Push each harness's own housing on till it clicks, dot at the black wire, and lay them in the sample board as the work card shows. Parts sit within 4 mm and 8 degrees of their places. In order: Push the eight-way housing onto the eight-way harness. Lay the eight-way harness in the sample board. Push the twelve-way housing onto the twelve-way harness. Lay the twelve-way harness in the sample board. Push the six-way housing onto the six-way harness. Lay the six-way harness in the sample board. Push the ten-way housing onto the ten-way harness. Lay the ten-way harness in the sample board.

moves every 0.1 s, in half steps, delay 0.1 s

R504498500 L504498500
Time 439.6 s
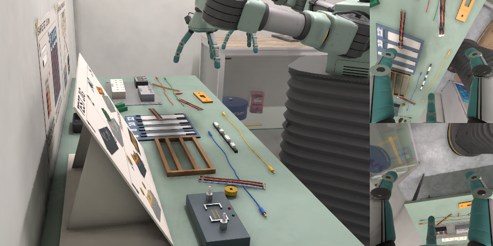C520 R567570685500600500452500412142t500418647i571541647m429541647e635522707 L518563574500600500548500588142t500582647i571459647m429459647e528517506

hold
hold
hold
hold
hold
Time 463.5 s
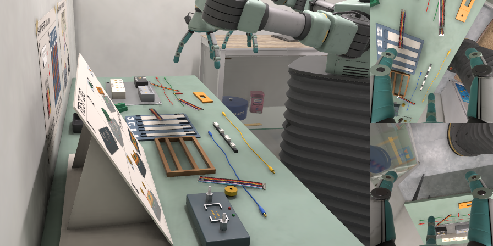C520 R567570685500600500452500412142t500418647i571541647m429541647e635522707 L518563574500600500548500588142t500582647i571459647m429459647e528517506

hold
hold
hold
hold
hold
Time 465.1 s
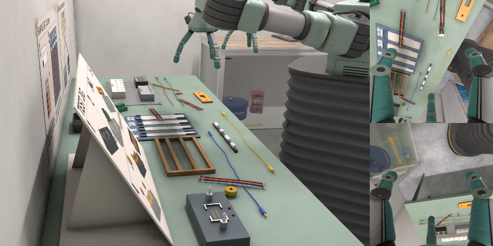C520 R567570685500600500452500412142t500418647i571541647m429541647e635522707 L518563574500600500548500588142t500582647i571459647m429459647e528517506

hold
hold
hold
hold
hold
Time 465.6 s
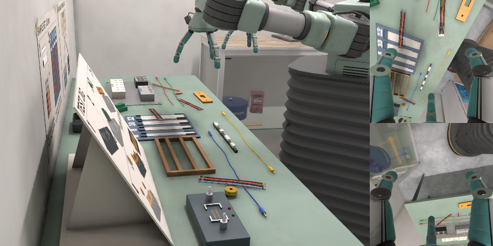C520 R567570685500600500452500412142t500418647i571541647m429541647e635522707 L518563574500600500548500588142t500582647i571459647m429459647e528517506

hold
hold
hold
hold
hold
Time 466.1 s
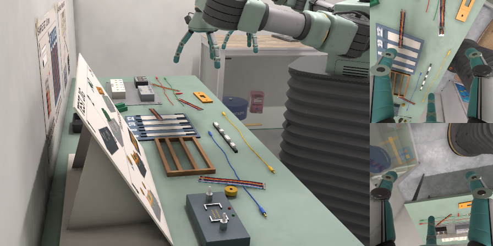C520 R567570685500600500452500412142t500418647i571541647m429541647e635522707 L518563574500600500548500588142t500582647i571459647m429459647e528517506

hold
hold
hold
hold
hold
hold
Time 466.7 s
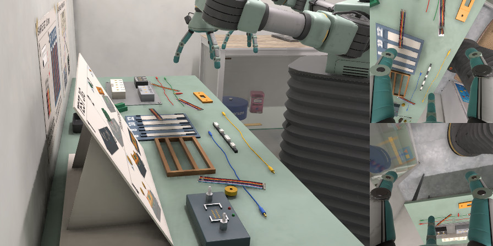C520 R567570685500600500452500412142t500418647i571541647m429541647e635522707 L518563574500600500548500588142t500582647i571459647m429459647e528517506

hold
hold
hold
hold
hold
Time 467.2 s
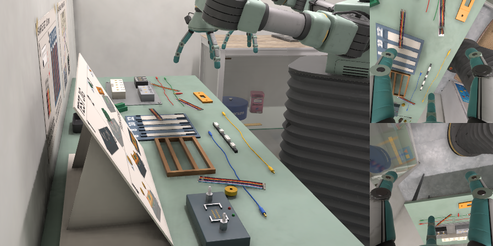C520 R567570685500600500452500412142t500418647i571541647m429541647e635522707 L518563574500600500548500588142t500582647i571459647m429459647e528517506

hold
hold
hold
hold
hold
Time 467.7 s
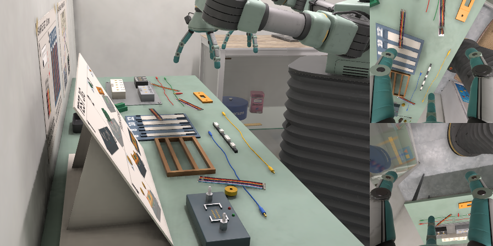C520 R567570685500600500452500412142t500418647i571541647m429541647e635522707 L518563574500600500548500588142t500582647i571459647m429459647e528517506

hold
hold
hold
hold
hold
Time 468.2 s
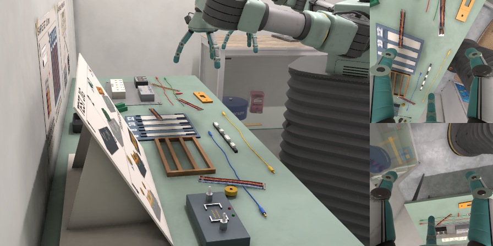C520 R567570685500600500452500412142t500418647i571541647m429541647e635522707 L518563574500600500548500588142t500582647i571459647m429459647e528517506

hold
hold
hold
hold
hold
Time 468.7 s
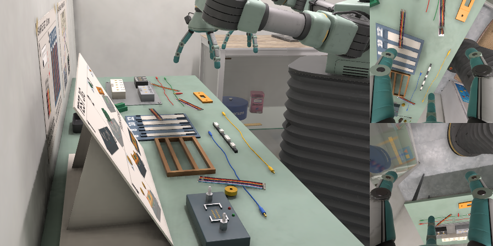C520 R567570685500600500452500412142t500418647i571541647m429541647e635522707 L518563574500600500548500588142t500582647i571459647m429459647e528517506

hold
hold
hold
hold
hold
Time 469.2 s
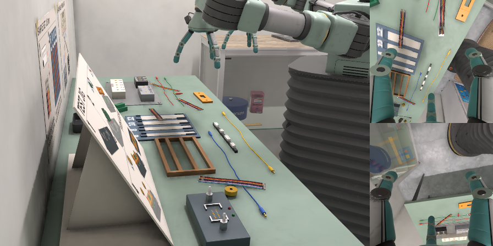C520 R567570685500600500452500412142t500418647i571541647m429541647e635522707 L518563574500600500548500588142t500582647i571459647m429459647e528517506

hold
hold
hold
hold
hold
hold
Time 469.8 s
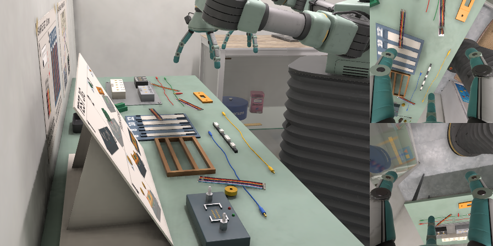C520 R567570685500600500452500412142t500418647i571541647m429541647e635522707 L518563574500600500548500588142t500582647i571459647m429459647e528517506

hold
hold
hold
hold
hold
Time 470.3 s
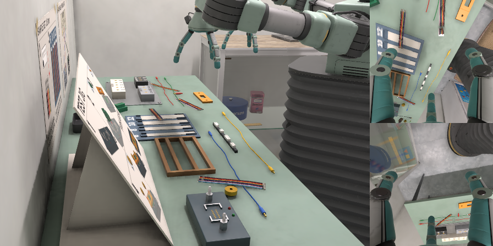C520 R567570685500600500452500412142t500418647i571541647m429541647e635522707 L518563574500600500548500588142t500582647i571459647m429459647e528517506

hold
hold
hold
hold
hold
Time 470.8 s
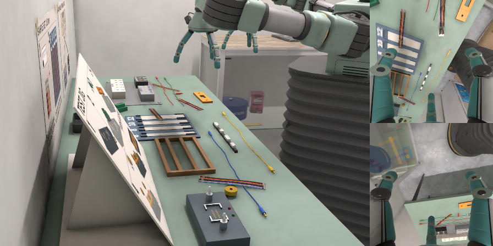C520 R567570685500600500452500412142t500418647i571541647m429541647e635522707 L518563574500600500548500588142t500582647i571459647m429459647e528517506

hold
hold
hold
hold
hold
hold
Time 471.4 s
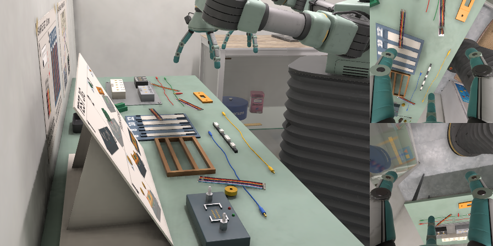C520 R567570685500600500452500412142t500418647i571541647m429541647e635522707 L518563574500600500548500588142t500582647i571459647m429459647e528517506

hold
hold
hold
hold
hold
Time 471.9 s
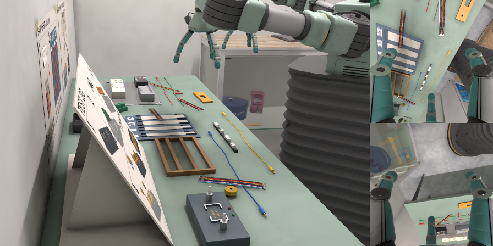C520 R567570685500600500452500412142t500418647i571541647m429541647e635522707 L518563574500600500548500588142t500582647i571459647m429459647e528517506

hold
hold
hold
hold
hold
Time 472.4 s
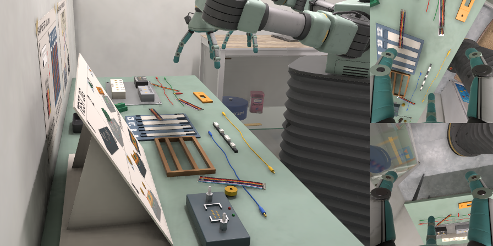C520 R567570685500600500452500412142t500418647i571541647m429541647e635522707 L518563574500600500548500588142t500582647i571459647m429459647e528517506

hold
hold
hold
hold
hold
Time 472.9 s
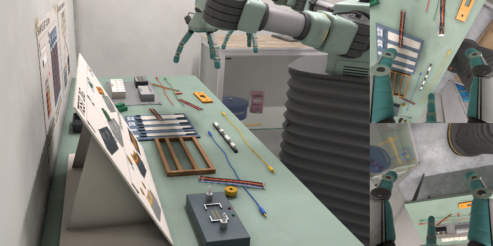C520 R567570685500600500452500412142t500418647i571541647m429541647e635522707 L518563574500600500548500588142t500582647i571459647m429459647e528517506

hold
hold
hold
hold
hold
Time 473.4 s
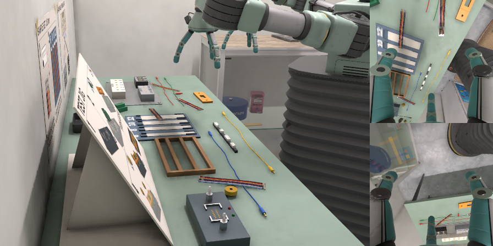C520 R567570685500600500452500412142t500418647i571541647m429541647e635522707 L518563574500600500548500588142t500582647i571459647m429459647e528517506

hold
hold
hold
hold
hold
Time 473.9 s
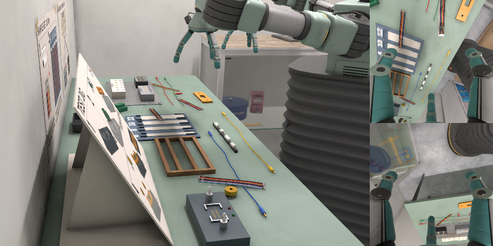C520 R567570685500600500452500412142t500418647i571541647m429541647e635522707 L518563574500600500548500588142t500582647i571459647m429459647e528517506

hold
hold
hold
hold
hold
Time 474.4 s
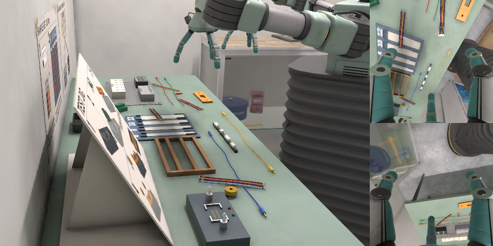C520 R567570685500600500452500412142t500418647i571541647m429541647e635522707 L518563574500600500548500588142t500582647i571459647m429459647e528517506

hold
hold
hold
hold
hold
hold
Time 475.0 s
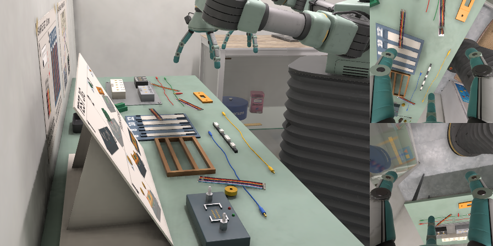C520 R567570685500600500452500412142t500418647i571541647m429541647e635522707 L518563574500600500548500588142t500582647i571459647m429459647e528517506

hold
hold
hold
hold
hold
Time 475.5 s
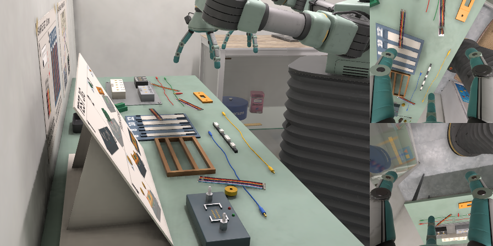C520 R567570685500600500452500412142t500418647i571541647m429541647e635522707 L518563574500600500548500588142t500582647i571459647m429459647e528517506

hold
hold
hold
hold
hold
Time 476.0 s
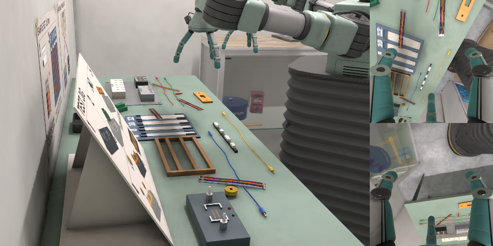C520 R567570685500600500452500412142t500418647i571541647m429541647e635522707 L518563574500600500548500588142t500582647i571459647m429459647e528517506

hold
hold
hold
hold
hold
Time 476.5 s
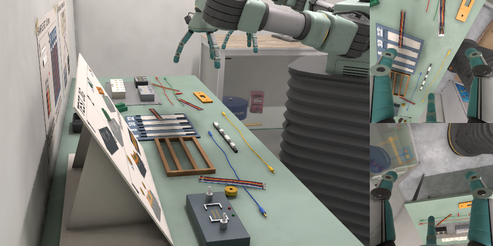C520 R567570685500600500452500412142t500418647i571541647m429541647e635522707 L518563574500600500548500588142t500582647i571459647m429459647e528517506

hold
hold
hold
hold
hold
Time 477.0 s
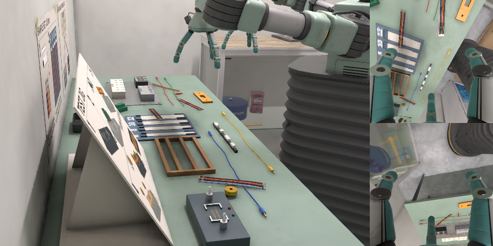C520 R567570685500600500452500412142t500418647i571541647m429541647e635522707 L518563574500600500548500588142t500582647i571459647m429459647e528517506

hold
hold
hold
hold
hold
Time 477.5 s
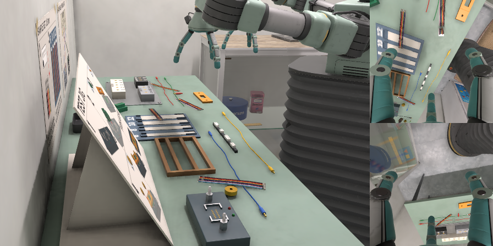C520 R567570685500600500452500412142t500418647i571541647m429541647e635522707 L518563574500600500548500588142t500582647i571459647m429459647e528517506

hold
hold
hold
hold
hold
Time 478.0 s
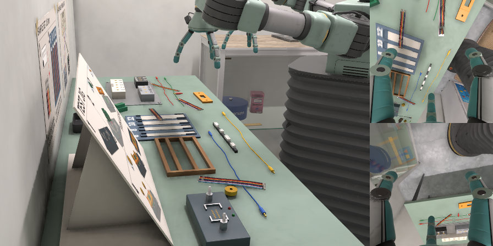C520 R567570685500600500452500412142t500418647i571541647m429541647e635522707 L518563574500600500548500588142t500582647i571459647m429459647e528517506

hold
hold
hold
hold
hold
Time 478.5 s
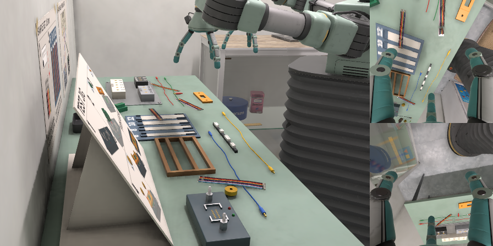C520 R567570685500600500452500412142t500418647i571541647m429541647e635522707 L518563574500600500548500588142t500582647i571459647m429459647e528517506

hold
hold
hold
hold
hold
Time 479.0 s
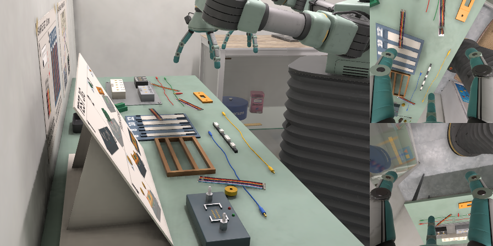C520 R567570685500600500452500412142t500418647i571541647m429541647e635522707 L518563574500600500548500588142t500582647i571459647m429459647e528517506

hold
hold
hold
hold
hold
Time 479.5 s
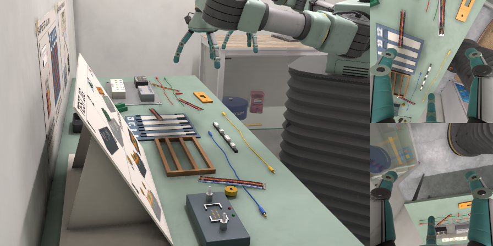C520 R567570685500600500452500412142t500418647i571541647m429541647e635522707 L518563574500600500548500588142t500582647i571459647m429459647e528517506

hold
hold
hold
hold
hold
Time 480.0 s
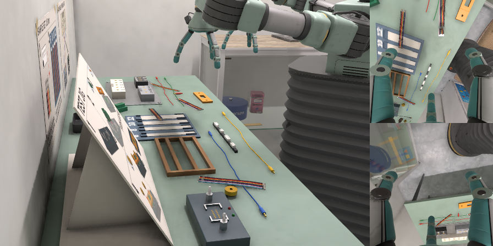C520 R567570685500600500452500412142t500418647i571541647m429541647e635522707 L518563574500600500548500588142t500582647i571459647m429459647e528517506

hold
hold
hold
hold
hold
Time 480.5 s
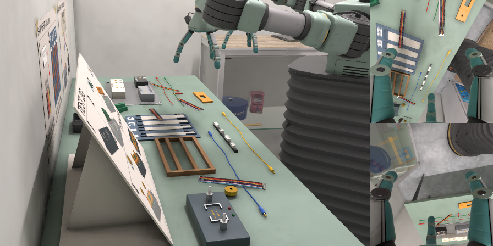C520 R567570685500600500452500412142t500418647i571541647m429541647e635522707 L518563574500600500548500588142t500582647i571459647m429459647e528517506

hold
hold
hold
hold
hold
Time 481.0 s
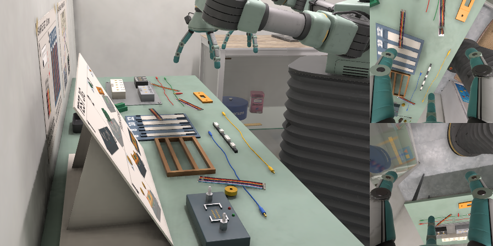C520 R567570685500600500452500412142t500418647i571541647m429541647e635522707 L518563574500600500548500588142t500582647i571459647m429459647e528517506

hold
hold
hold
hold
hold
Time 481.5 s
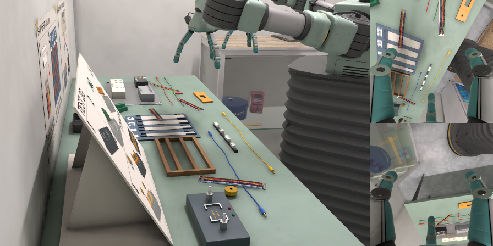C520 R567570685500600500452500412142t500418647i571541647m429541647e635522707 L518563574500600500548500588142t500582647i571459647m429459647e528517506

hold
hold
hold
hold
hold
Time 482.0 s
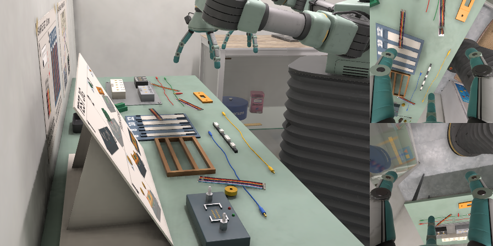C520 R567570685500600500452500412142t500418647i571541647m429541647e635522707 L518563574500600500548500588142t500582647i571459647m429459647e528517506

hold
hold
hold
hold
hold
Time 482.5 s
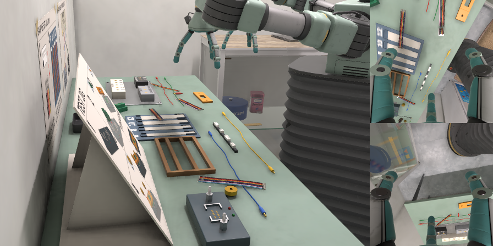C520 R567570685500600500452500412142t500418647i571541647m429541647e635522707 L518563574500600500548500588142t500582647i571459647m429459647e528517506

hold
hold
hold
hold
hold
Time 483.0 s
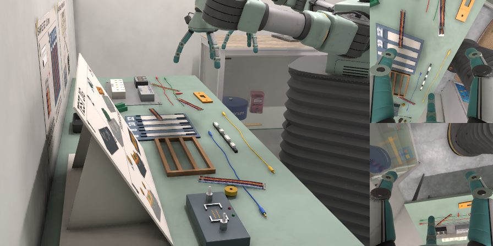C520 R567570685500600500452500412142t500418647i571541647m429541647e635522707 L518563574500600500548500588142t500582647i571459647m429459647e528517506

B501499505
B504496515
B508493527
B512491539
B516489550
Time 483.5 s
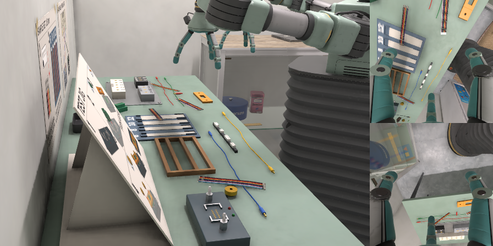C520 R560570683500600500457500410142t500418647i571541647m429541647e623522709 L517563569500600500543500590142t500582647i571459647m429459647e532517501

B519487560
B521485568
R502500500 B522483573
B524483576
B525484577
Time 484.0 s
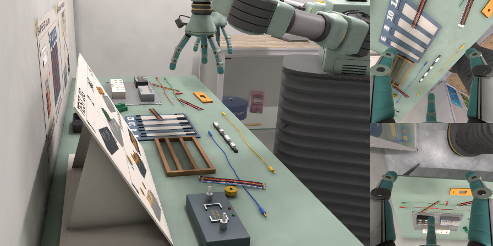C520 R533570672500600500477500403142t500418647i571541647m429541647e591522710 L515563551500600500523500597142t500582647i571459647m429459647e543517488

B525485577
B525485574
B523485570
B519487563
B516488553
